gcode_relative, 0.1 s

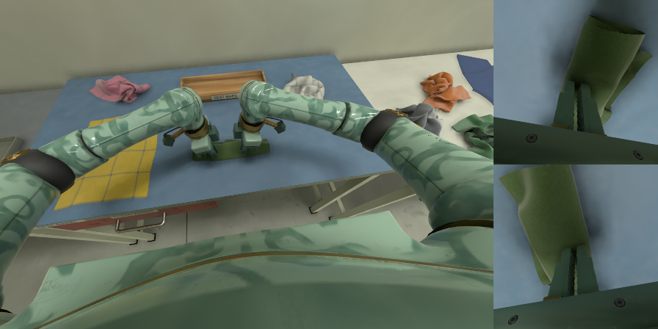R 439 -48 892, 1 17 -98, -100 -1 -1, 6. L 439 55 891, 0 -18 -98, 100 0 0, 6. Base. Camera 126 -10 1366, 47 -7 -88, -15 -99 0

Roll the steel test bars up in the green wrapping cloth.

T1 G91 G1 X0.9 Y-0.2 Z0.0 A0.0 B0.0 C0.0 S7.8
T2 G91 G1 X2.1 Y0.7 Z0.0 A0.0 B0.0 C0.0 S8.0
